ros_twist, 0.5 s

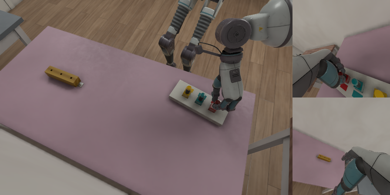R 625 -309 409, 0 0 -100, 100 0 0, 119, tips 21 -14 152, 30 130 154, 6 130 155. L 632 435 80, 0 1 -100, -59 -80 -1, 7, tips 22 -44 153, 34 -72 154, 9 -72 154. Camera 1023 395 648, -37 -29 -88, -60 80 -1

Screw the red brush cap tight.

right_twist: {linear: {x: 0.000, y: 0.000, z: 0.000}, angular: {x: 0.00, y: 0.00, z: 0.00}}
right_gripper: {position: 0.119}
right_thumb: {thumb_x: 0.000, thumb_y: 0.000, thumb_z: 0.000}
right_index: {index_x: 0.000, index_y: 0.000, index_z: 0.000}
right_middle: {middle_x: 0.000, middle_y: 0.000, middle_z: 0.000}
left_twist: {linear: {x: -0.002, y: 0.004, z: -0.001}, angular: {x: 0.02, y: -0.01, z: -1.65}}
left_gripper: {position: 0.000}
left_thumb: {thumb_x: 0.000, thumb_y: -0.002, thumb_z: -0.001}
left_index: {index_x: 0.000, index_y: 0.000, index_z: 0.000}
left_middle: {middle_x: 0.000, middle_y: 0.000, middle_z: 0.000}
